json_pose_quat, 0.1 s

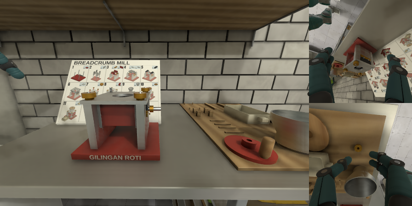R 262 -555 97, -1 3 -100, -97 23 2, 41, tips 0 -30 146, 12 28 146, -12 29 146. L 438 149 196, 11 -41 -91, 97 26 0, 126, tips 0 75 146, 12 -74 146, -12 -74 147. Base. Head -20 14. Camera 196 -32 185, 91 -33 -24, -34 -94 0
{"right": {"position": [0.262, -0.555, 0.097], "rotation": [0.003, -0.621, 0.784, 0.014], "gripper": 0.041, "thumb": [0.000, -0.030, 0.146], "index": [0.012, 0.028, 0.146], "middle": [-0.012, 0.029, 0.146]}, "left": {"position": [0.438, 0.149, 0.196], "rotation": [0.172, 0.596, 0.773, -0.130], "gripper": 0.126, "thumb": [0.000, 0.075, 0.146], "index": [0.012, -0.074, 0.146], "middle": [-0.012, -0.074, 0.147]}, "base": [0.000, 0.000, 0.000], "head": [-0.349, 0.245]}

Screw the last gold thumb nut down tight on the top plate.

{"right": {"position": [0.263, -0.557, 0.089], "rotation": [0.005, -0.621, 0.784, 0.011], "gripper": 0.042, "index": [0.012, 0.029, 0.146]}, "left": {"rotation": [0.172, 0.597, 0.773, -0.130], "middle": [-0.012, -0.074, 0.146]}}
